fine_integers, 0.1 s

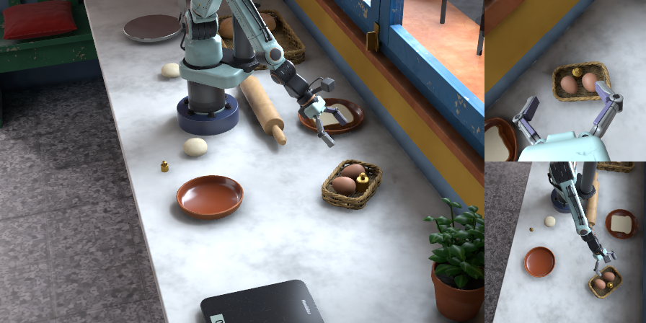R 100 441 129, -10 69 -72, 99 15 0, 92. Camera 1598 1101 1137, -71 -44 -55, -51 86 -4
10013,44088,12884,-16143,-18823,-6587,9199

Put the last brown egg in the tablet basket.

10215,42878,14761,-16132,-18834,-6572,9200
